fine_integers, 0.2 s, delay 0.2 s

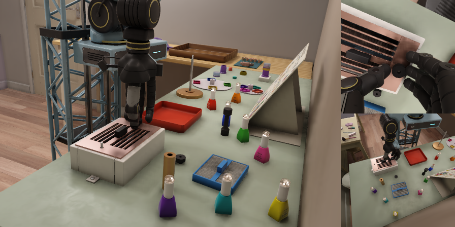R 437 -307 92, -1 1 -100, -46 89 1, 27, tips 0 -26 176, 30 22 178, 0 24 178, -30 23 178. Camera 921 -913 407, -49 79 -36, 84 54 6
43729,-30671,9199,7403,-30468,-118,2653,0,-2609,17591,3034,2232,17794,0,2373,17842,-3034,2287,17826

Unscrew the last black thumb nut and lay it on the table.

43801,-30742,9188,7398,-30520,-232,825,0,-1656,17295,3034,1744,17612,0,1814,17642,-3034,1690,17630
